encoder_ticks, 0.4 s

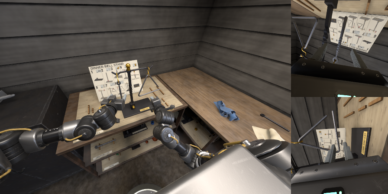R joints 12 14 -32 130 61 -57 -127, 568 -269 934, 95 -13 -28, -30 -16 -94, 24. L joints 73 16 -97 110 21 -69 -111, 615 -54 1003, 88 -41 -23, 42 91 -1, 75. Torso joints 693. Base. Head -23 41. Camera 127 -32 1397, 69 -29 -66, -39 -92 0
2181,2210,1688,3522,2744,1395,604,24,2875,2235,940,3303,2285,1264,790,75,693,0,0,2048,1788,2517

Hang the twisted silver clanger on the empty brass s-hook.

2186,2201,1694,3526,2754,1389,582,24,3025,2157,610,3352,2826,1216,592,110,689,0,0,2048,1789,2517
